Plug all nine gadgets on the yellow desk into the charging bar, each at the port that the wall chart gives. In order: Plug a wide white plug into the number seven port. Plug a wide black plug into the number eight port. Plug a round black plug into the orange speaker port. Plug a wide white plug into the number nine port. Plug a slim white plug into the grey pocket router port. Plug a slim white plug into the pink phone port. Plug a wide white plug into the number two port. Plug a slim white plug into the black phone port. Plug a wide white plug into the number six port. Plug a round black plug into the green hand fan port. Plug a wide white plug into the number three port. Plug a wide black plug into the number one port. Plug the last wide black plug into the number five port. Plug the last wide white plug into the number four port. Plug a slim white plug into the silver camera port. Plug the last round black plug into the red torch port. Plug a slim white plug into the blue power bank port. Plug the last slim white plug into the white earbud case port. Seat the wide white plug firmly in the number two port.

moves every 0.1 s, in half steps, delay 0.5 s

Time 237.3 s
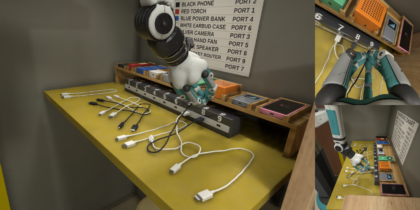C520 R535545398560570539533522408009t500487644i511496644m506509643r495512644l489495644e495399374

R510506521
R509502511502500498500
R504500504
hold
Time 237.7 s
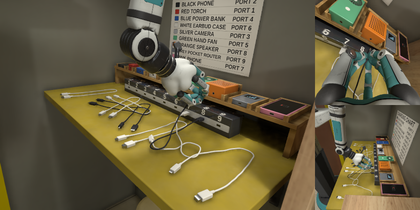C520 R534546407570553547539527412009t500487644i511496644m506509643r495512644l489495644e499412378

hold
hold
hold
hold
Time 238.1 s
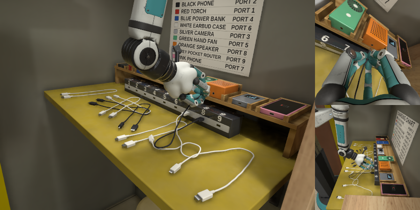C520 R536547410571550549540529413009t500487644i511496644m506509643r495512644l489495644e499414381

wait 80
R502498500498500502500
R506496501495498506500
R512496501493496509500
R516496502493494511500
R514494504493496509500
R509496505493498507500
R507498505
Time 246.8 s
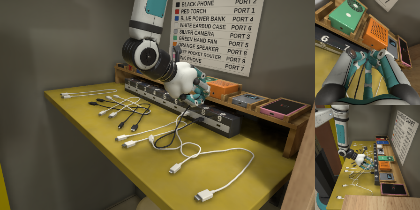C520 R537547410571552548540528413009t500487644i511496644m506509643r495512644l489495644e499413381

R506498505
R504498502
R504498502
Rl504503498
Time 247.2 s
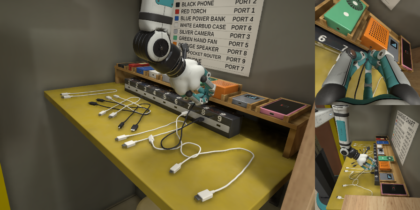C520 R540547411565559548541526412009t500487644i511496644m506509643r495512644l489495644e498408381

Rt500502499
Rr501495498
hold
hold
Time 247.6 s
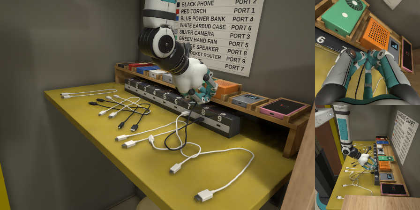C520 R541547412564560547540526412009t500487644i511496643m506509643r495512644l489495644e497407382

hold
hold
hold
hold
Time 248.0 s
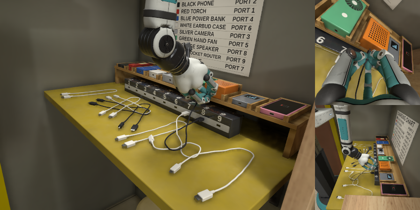C520 R541547412564561547540525412009t500487644i511496643m506509643r494512644l488495644e497408382

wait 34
R502498502
R504496502500498500500
R507496505
R511494507500498502500
R513494510498498502500
R515494510
R515494510500500500500
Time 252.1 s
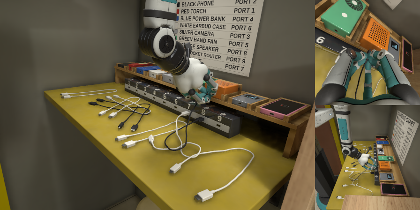C520 R541547412564561547540525412009t500487644i511496643m506509643r494512644l488495644e497407382

R513496508
hold
R509496505500498498500
hold
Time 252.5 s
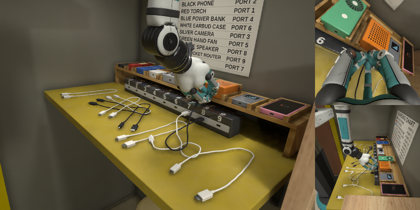C520 R542547413562563547541525412009t500487644i510496643m506509643r494512644l488495644e497406382

R509498507
Rt500498501i502500501m501501501r499498500l501501500
Rr499498500
Rt500499501
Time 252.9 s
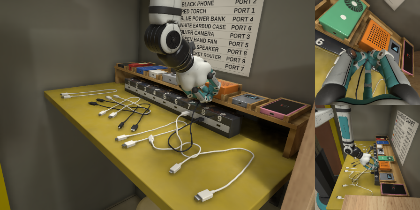C520 R543547414561563547541525412009t500488644i510496643m506509643r493512644l487496644e497405382

Rt500501500i498501499m499499499r501496499l504501499
Rt500503499i495502498m497496498r503493497l506502498
hold
Rt500502499m498497498
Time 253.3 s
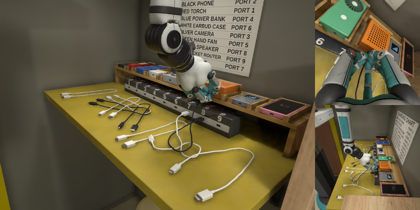C520 R543547414561564547542525413011t500486645i512496644m507510644r493513645l487496644e497405383

Rt500498501i502500501m501501501r500498500l501501500
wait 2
Rt500501499i499501499m500499499r501496498l503501499
Rt500504498i495502497m498496497r503493496l506502497
hold
Ri496501498m498497498r503494497
Rt500499500i501500500m501500500r500497499l502501500
Rt500498501i502500501m501501501r500498500l501501501
R508498503t500505497i492503495m495493495r505490494l510504495
R502498500t500516490i478507484m487482484r514479483l524508483
R500498498t500513492i482506487m489485487r512482486l520507486
R500498498t500505497i491503494m495492494r505489493l512505493
R498498498t500503498i492502495m496494495r504490494l510505494
R496498498t500499500i498501499m499498499r501495498l504503498
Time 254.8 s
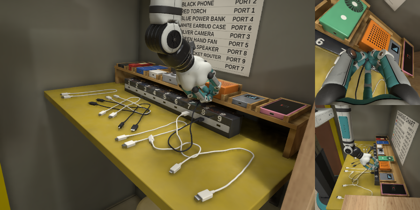C520 R543547414561564547542525413010t500487644i511496644m506509644r493512645l487496645e497405382

R494496495t500493502i506498502m504505502r496502501l496500501
R491492493498502504500t500490503i510497503m506509503r493506502l491499502
R485488488493502507500t500492503i508497503m506507504l492500503
R482480484491500511500t500493501i508497502m506508502r493507502l490499502
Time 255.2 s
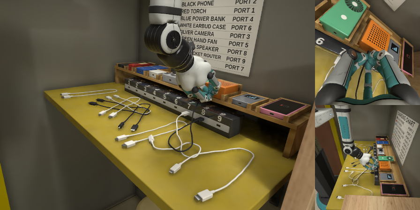C520 R543547413561563547542525413006t500490643i509497643m506508643r495511644l489495644e497405382

R476472479488500515500t500497501i504499501m503504501r497503501l496499501
R472460477486502517500t500496500i505499500m503504500r498503500l496498500
R470462477488502515500i503499500l499499500
R472478477l498499500
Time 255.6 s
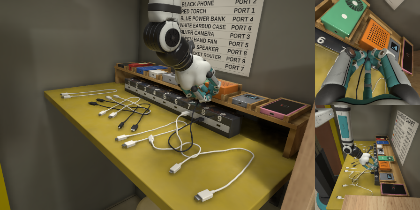C520 R541545412560566545541524412021t500481646i517494646m510515645r489515646l482494646e496403382

R469490472t500498500i502499500m501502500r499502500l498499500
R458492459t500498500
R446490448t500497500i503499500m502502500r498502500l497499500
R438490443
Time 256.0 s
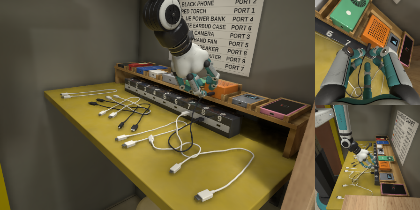C520 R535538407553576539537520410032t500476646i522493646m514519646r486519646l477493647e490390380

R438490443t500497500i503499500m502502500r498502500l497499500
R442490445
R449492452m501502500r499502500
R464494466i501500500
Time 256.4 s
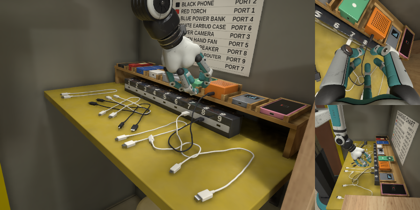C520 R526537399552576538537520409036t500474646i524492646m515521646r485521646l475492647e489387374

R478496481
R489498493
hold
hold
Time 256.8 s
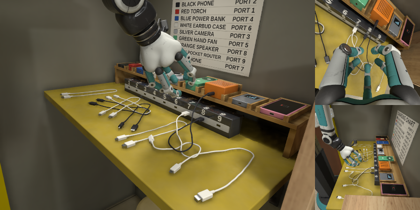C520 R514535387552576538537520409041t500471646i527491646m517523646r483523646l473491647e489385362

hold
R498500500498498500500
R498502502496494500500
R496502502494490499500
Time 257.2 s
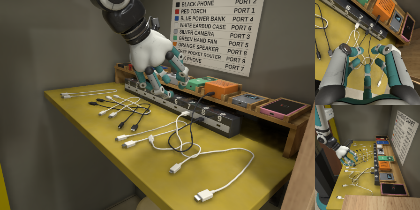C520 R511534384552576538537520409043t500471646i528491646m517524646r483524646l472491647e488385359

R494504503492488499500
R493506505490484499500
R491510507486478498500
R489510507484474498500
R489512509484472498500
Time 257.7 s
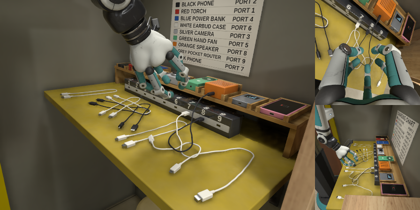C520 R511535385551577538540518410043t500471646i528491646m517524646r483524646l472491647e488385360

R487512509482468496500
R485514508480462498500
R487514509478458498500
R487514509476456495500
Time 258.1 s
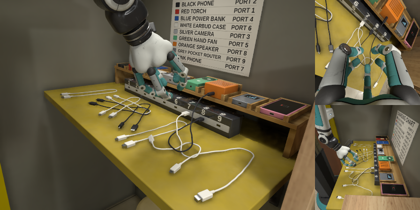C520 R509537386546580538553510416043t500471646i528491646m517524646r483524646l472491647e489385362

R483516506476452495500
R481516506476448497500
R483514504474446497500
R484514502474442495500
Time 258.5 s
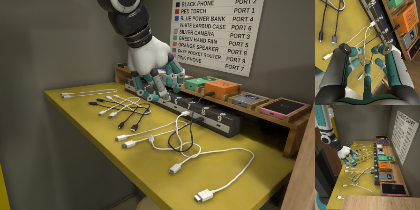C520 R507540388538585538574497432043t500471646i528491646m517524646r483524646l472491647e489386365

R482514502474438497500
R482514500474436497500
R486512498476436497500
R484512496476434499500
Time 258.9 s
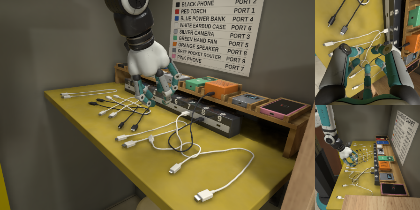C520 R503544390527590534593485466043t500471646i528491646m517524646r483524646l472491647e489386369

R487510494476430499500
R489508493478430500500
R489506491478430501500
R491504489477428503500
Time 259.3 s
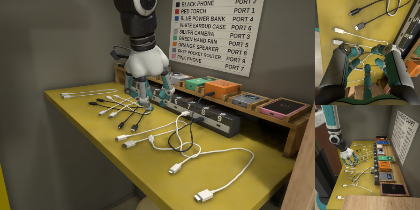C520 R499548390515596525597480517043t500471646i528491646m517524646r483524646l472491647e489386374

R493502489477428503500
R497500488479430504500
R499498488479430506500
R499496488479430508500
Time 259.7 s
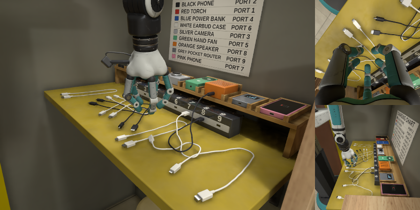C520 R497550388505599514574487566043t500471646i528491646m517524646r483524646l472491647e488387379

R503494488481434510500
R506492487481436512500
R506490487481436512500
R507490489483438512500
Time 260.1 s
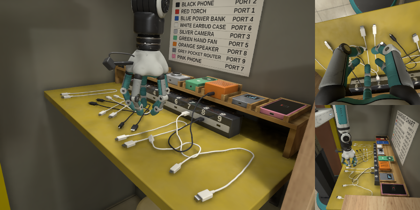C520 R496551385499600498527502596043t500471646i528491646m517524646r483524646l472491647e487387385

R509488491483442512500
R511488491483446512500
R511486491485450512500
R511486491484454514500
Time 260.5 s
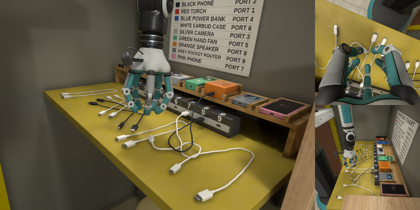C520 R497550382496598481476517596043t500471646i528491646m517524646r483524646l472491647e486387390

R511486493484458514500
R511486495485460512500
R511486495487464511500
R509488495489468511500
